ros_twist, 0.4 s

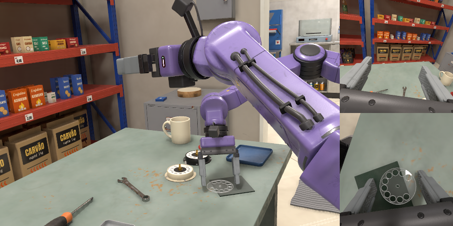R 516 47 25, -22 35 -91, 85 53 0, 82. L 550 303 381, 97 -24 -10, -24 -97 -5, 94. Camera 169 807 444, 53 -81 -25, -84 -53 -6

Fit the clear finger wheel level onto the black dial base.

right_twist: {linear: {x: 0.000, y: 0.000, z: -0.003}, angular: {x: 0.00, y: 0.00, z: 0.00}}
right_gripper: {position: 0.082}
left_twist: {linear: {x: 0.000, y: 0.000, z: 0.000}, angular: {x: 0.00, y: 0.00, z: 0.00}}
left_gripper: {position: 0.094}
